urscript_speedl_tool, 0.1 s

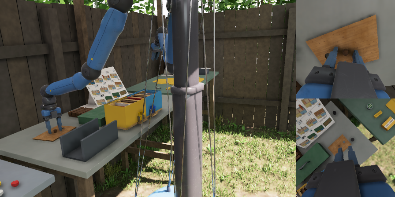R 39 162 1858, -27 85 46, 86 0 51, 19. L -561 484 1278, 6 100 -7, -76 0 -65, 50. Base. Camera 505, -1 25 97, 100 6 0

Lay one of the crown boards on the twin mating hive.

speedl(in_tool([0.000, 0.000, 0.000, 0.00, 0.00, 0.00]), a=5) # right
rq_move(202) # right
speedl(in_tool([0.005, 0.000, 0.005, 0.00, 0.00, 0.00]), a=5) # left
rq_move(229) # left
set_base([0.000, 0.000, 0.00])
